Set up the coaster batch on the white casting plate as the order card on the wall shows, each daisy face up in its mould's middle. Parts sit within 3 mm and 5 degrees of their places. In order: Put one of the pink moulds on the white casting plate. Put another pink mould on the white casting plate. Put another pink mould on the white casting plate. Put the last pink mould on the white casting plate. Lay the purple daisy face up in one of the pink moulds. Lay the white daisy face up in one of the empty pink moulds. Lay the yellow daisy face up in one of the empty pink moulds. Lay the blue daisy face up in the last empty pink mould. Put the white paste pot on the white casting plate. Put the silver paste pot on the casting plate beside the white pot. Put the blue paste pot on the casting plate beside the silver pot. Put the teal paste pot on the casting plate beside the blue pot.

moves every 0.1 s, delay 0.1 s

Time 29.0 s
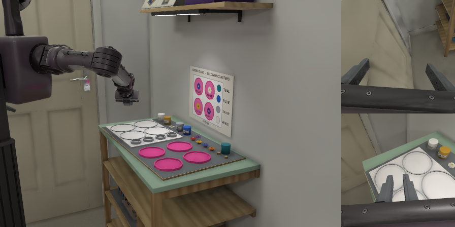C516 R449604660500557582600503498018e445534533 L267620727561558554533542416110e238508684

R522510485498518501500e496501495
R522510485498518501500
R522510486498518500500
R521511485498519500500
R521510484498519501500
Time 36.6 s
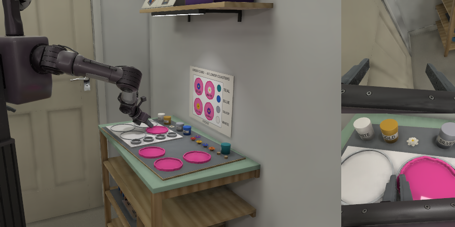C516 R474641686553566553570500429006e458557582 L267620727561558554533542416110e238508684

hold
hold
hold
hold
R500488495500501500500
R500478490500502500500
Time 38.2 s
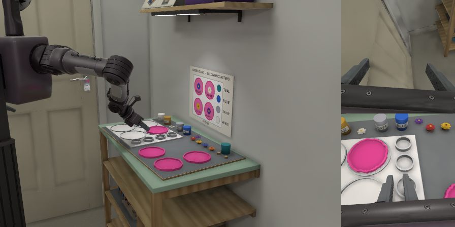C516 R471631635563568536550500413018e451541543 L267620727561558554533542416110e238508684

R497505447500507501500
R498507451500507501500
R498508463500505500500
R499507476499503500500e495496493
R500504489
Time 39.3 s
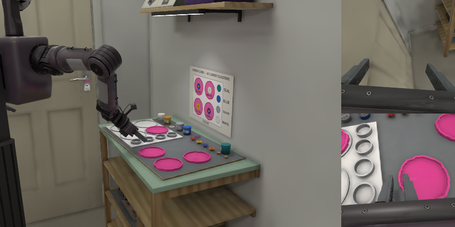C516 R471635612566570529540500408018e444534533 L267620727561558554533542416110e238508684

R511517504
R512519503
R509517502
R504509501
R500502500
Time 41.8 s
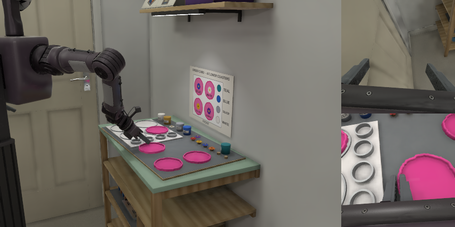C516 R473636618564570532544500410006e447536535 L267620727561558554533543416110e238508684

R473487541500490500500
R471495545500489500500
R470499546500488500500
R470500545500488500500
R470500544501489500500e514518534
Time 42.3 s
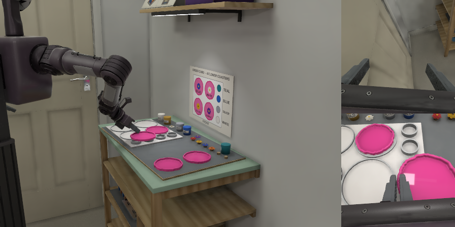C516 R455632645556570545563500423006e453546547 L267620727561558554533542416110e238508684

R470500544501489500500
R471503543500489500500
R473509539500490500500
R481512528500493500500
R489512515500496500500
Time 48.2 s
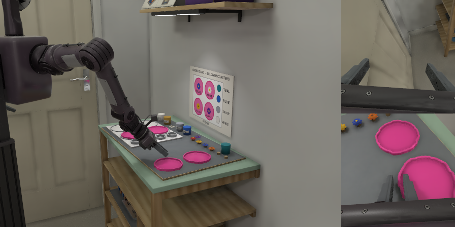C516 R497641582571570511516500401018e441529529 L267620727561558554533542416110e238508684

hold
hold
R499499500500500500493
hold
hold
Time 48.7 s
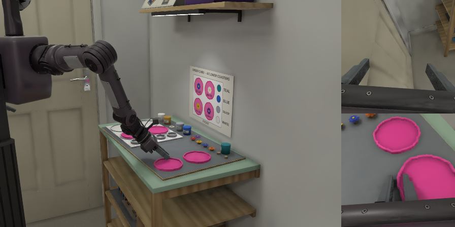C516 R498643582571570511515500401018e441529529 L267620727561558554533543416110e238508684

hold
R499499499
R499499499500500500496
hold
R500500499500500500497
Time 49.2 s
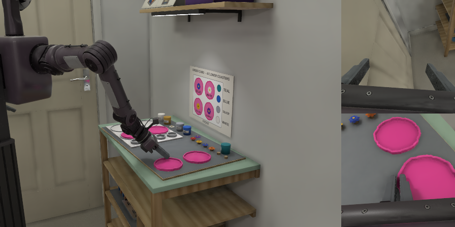C516 R498643582571570511515500401006e441529529 L267620727561558554533543416110e238508684

hold
hold
R500500499500500499504
hold
R500500499500500500500
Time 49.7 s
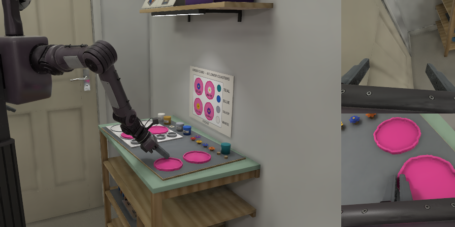C516 R498643582571569511516500401006e441529529 L267620727561558554533542416110e238508684

hold
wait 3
R498488502500499500500e492496492
R495476507500497500500
R487471518500494500500
R479473531500492500500
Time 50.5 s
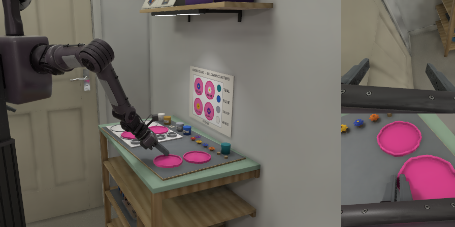C516 R495635586570570515520500402006e437526525 L267620727561558554533543416110e238508684

R474482541500490500500
R471493545500490500500
R470499547500490500500
R469500547501490500500
R469500546501489500500
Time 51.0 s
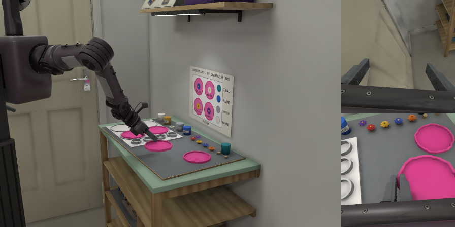C516 R481630608567570526536500407006e442530530 L267620727561558554533542416110e238508684

R469500546500489500500
R469500546500490500500
R469499546500490500500
R469499546500490500500
R469499546501490500500
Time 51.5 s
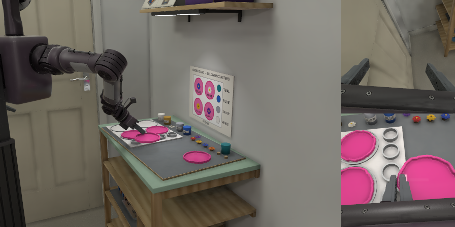C516 R464630634561570539554500416006e451541543 L267620727561558554533542416110e238508684

R469500546501490500500
R469499546500490500500e514522540
R469499546500490500500
R469499545500489500500
R468500544500490500500
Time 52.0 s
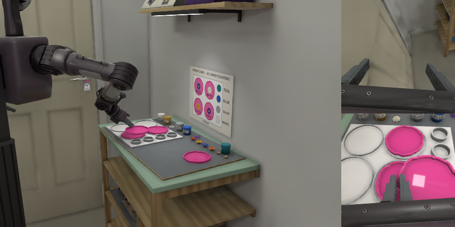C516 R445630662551569551571500429006e457554564 L267620728561558554533542416110e238508684

R468499545500490500500
R469500545500490500500
R469502545500490500500
R470506543500490500500
R473511539501490500500
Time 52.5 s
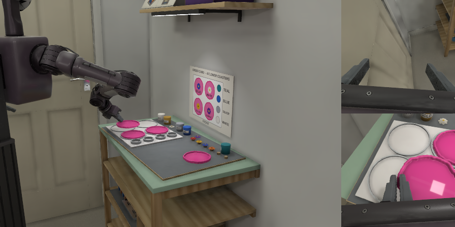C516 R429631685542569559581500442006e455566587 L267620728561558554534542416110e238508684

R481514527501493500500
R490514513500496500500
R496509504
hold
hold
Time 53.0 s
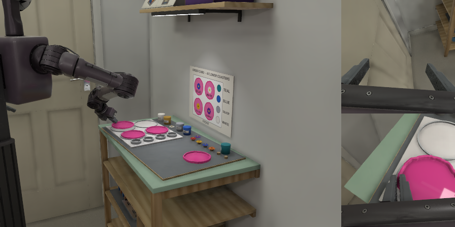C516 R422638696536569562586500450006e453567596 L267620727561558554533542416110e238507684

hold
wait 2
R501500498
hold
R501499498
hold
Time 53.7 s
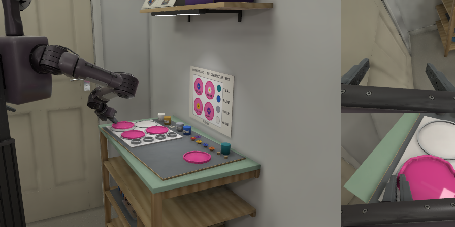C516 R422638696536569562586500450006e453567595 L267620727561558554533542416110e238508684

hold
R500503499
R500506499
R501507499
R501506499500500500513
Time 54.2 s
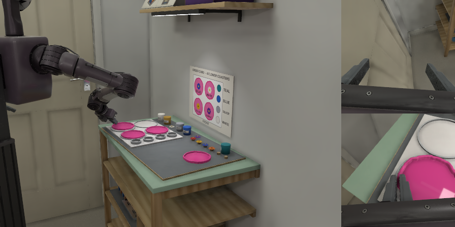C516 R422640696536569562586500450006e453567596 L267620728561558554533542416110e238508684

R500503499
hold
hold
hold
hold
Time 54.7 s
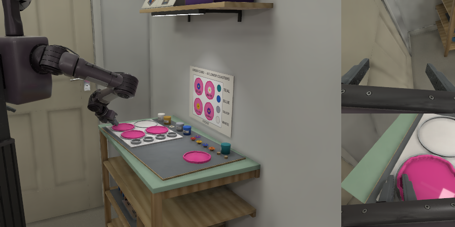C516 R422641696536569562586500450019e453567596 L267620727561558554533542416110e238508684

hold
hold
R503487497501501500500
R507476493501503500500
R517472482500506500500
R529475471500508499500
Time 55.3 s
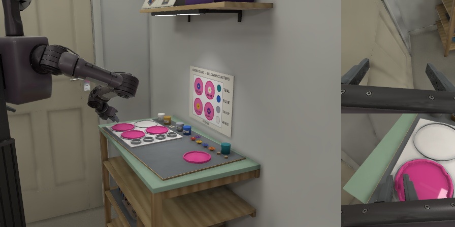C516 R426633692539569561584500446019e454567591 L267621728561558554534542416110e238508684

R537484465501509499500
R541494461501509499500
R541499460501509499500
R541500460501509500500
R541501460500509500500
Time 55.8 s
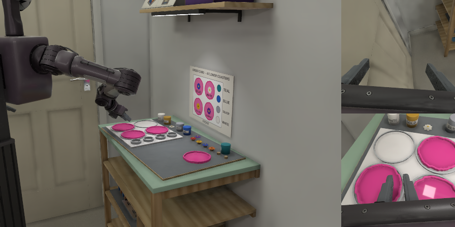C516 R447629672550568554574500432019e458557569 L267620727561558554533542416110e238508684

R541500460500509499500
R540500460500509499500
R541500459501509499500
R542500459501509499500
R541500459500509499500
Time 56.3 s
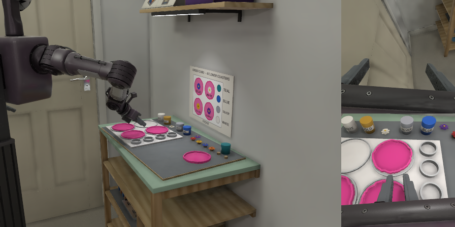C516 R470629651559567545561500421019e454546550 L267620727561558554533542416110e238508684

R540499460500509499500
R541499461501509499500
R541500460501509499500
R540500459500509499500
R540499460501509500500
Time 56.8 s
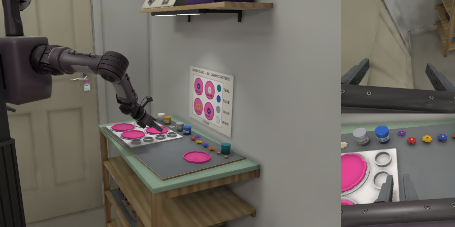C516 R493629629567565535547499411019e449538539 L267620727561558554533542416110e238508684

R540500460501509500500
R540502460500509499500
R540503460500509499500e495497493
R538506461500508499500e498501496
R536509463500508499500e500502500
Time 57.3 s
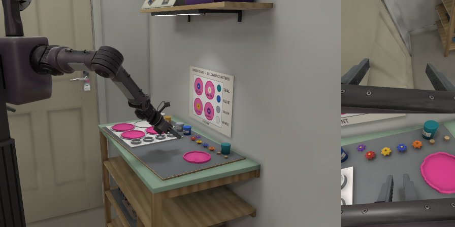C516 R515631608573564524531500405019e446534534 L267620727561558554533542416110e238508684

R527510472500506499500
R517508482500504500500
R508503491
hold
hold
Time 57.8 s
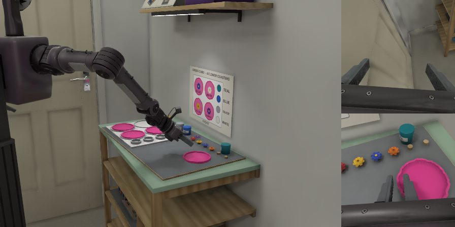C516 R524634599574564519525500403019e447535535 L267620727561558554533543416110e238508684

hold
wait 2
R499500500
R498500501
hold
hold
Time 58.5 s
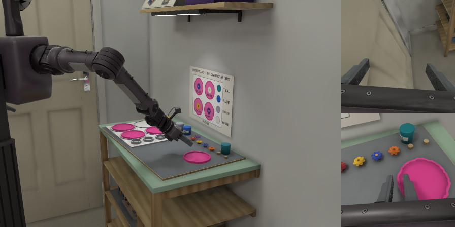C516 R523634599574564519525500403019e447535535 L267620727561558554533543416110e238508684

hold
R505508501
R510517502
R510520502
R507516502
R502509500
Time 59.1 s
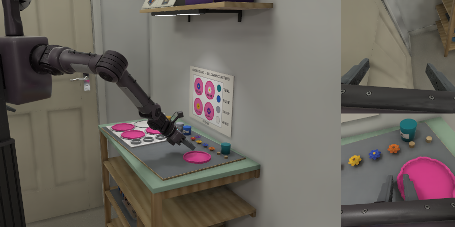C516 R527641601574564519525500403019e450540541 L267620727561558554533542416110e238508684

R500502499
R499498499500501499500
R499498499500501499493
hold
R500500499
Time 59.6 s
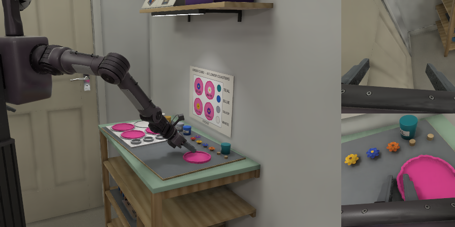C516 R527643601575564518524500403019e450541541 L267620727561558554533543416110e238508684

hold
hold
R499499500500500500496
hold
R500499500501500500497
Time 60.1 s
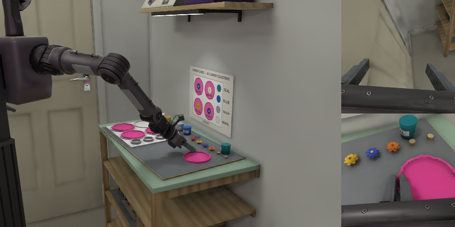C516 R528643601575564518524500403006e450541541 L267620727561558554533543416110e238508684

hold
hold
R499499499500500500504
hold
R499499499
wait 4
R498487502500499500500
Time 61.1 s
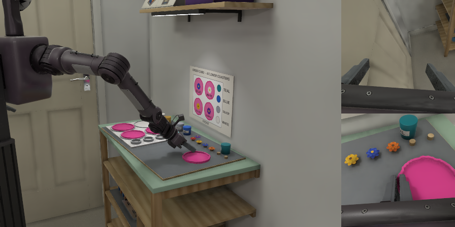C516 R528643601575564519524500403006e450541541 L267620727561558554533543416110e238508684

R495476507500497500500
R487471519500495500500
R479472531500494500500
R474482541500493500500
R471494545500492500500
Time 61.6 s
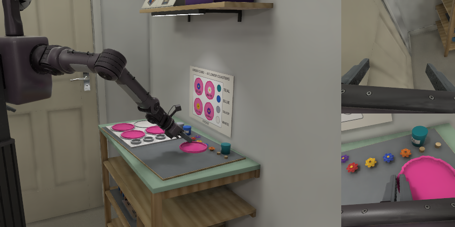C516 R521630611573564525532500405006e448537538 L267620727561558554533543416110e238508684

R470499547500492500500
R470499547500492500500
R469500547500492500500
R469499547500492500500
R470499546500492500500
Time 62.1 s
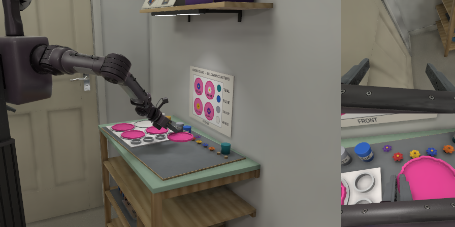C516 R504630637568564535546500411006e453543547 L267620727561558554533543416110e238508684

R470499546500492500500e510513525
R469499547500492500500e510512530
R470499547500492500500e509513530
R470500545500492500500e507513532
R469499545501492500500
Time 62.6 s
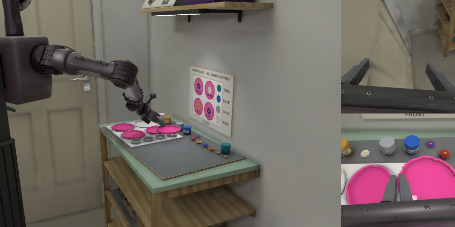C516 R488630663562564545559500419006e458551562 L267620727561558554533542416110e238508684

R469499546501492500500
R470499546500492500500
R470499546500492500500
R469499546500492500500
R469500545500492500500
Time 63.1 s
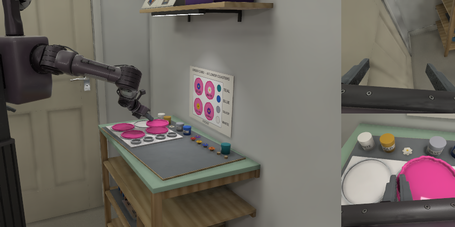C516 R469630692554564555571500430006e458558582 L267620727561558554533542416110e238508684

R470501545500492500500
R471506543501493500500
R473511539501493500500e489508539
R481515527500495500500
R491514514500497500500
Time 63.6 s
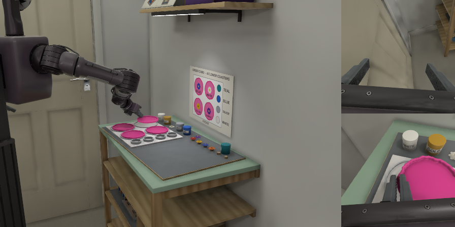C516 R455634713547564561579500439006e453563601 L267621728561558554534542416110e238508684

R496510503
hold
hold
hold
hold
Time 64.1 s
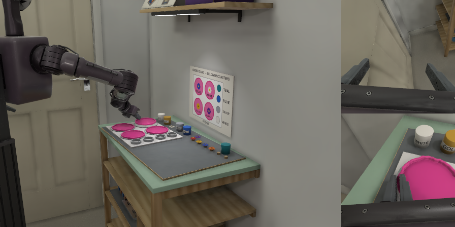C516 R453638715545564562580500441006e452564603 L267620727561558554533542416110e238508684

hold
R501499499
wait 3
R500505498
R500510498500500499512
hold
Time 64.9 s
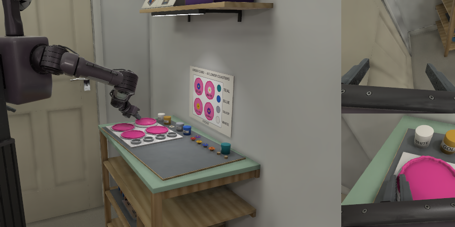C516 R453639715545564562580500441006e452565603 L267620727561558554533542416110e238508684

R501501499
hold
hold
hold
R500488499
R498476496
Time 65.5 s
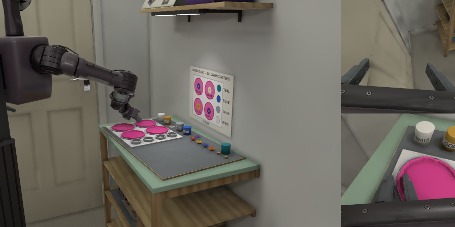C516 R454640715546564562580499441018e452565603 L267620727561558554533542416110e238508684

R488473485500502501500
R480478472500504501524
R497487464500506500500
R520496460500507500500
R538501463500507501500
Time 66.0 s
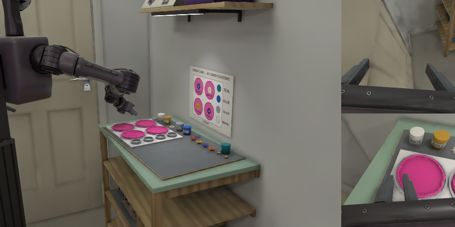C516 R452629701550564558575500434033e456562591 L267621727561558554534542416110e238508684

R546501467499507501500
R548500470499507500500
R548500470500506500500
R548499470500506500500
R548499469500507500500
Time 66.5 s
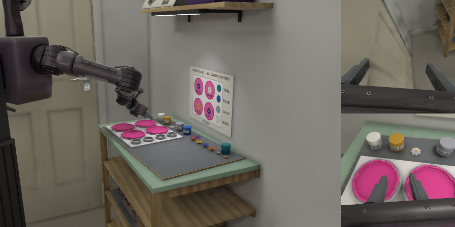C516 R476630686556565552568500426042e458556576 L267620728561558554533542416110e238508684

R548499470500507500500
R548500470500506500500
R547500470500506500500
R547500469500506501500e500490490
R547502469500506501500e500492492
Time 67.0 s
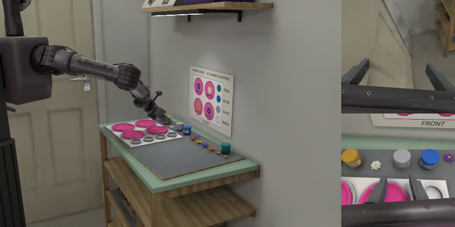C516 R502630670561565544558500419042e458552566 L267620727561558554533542416110e238508684

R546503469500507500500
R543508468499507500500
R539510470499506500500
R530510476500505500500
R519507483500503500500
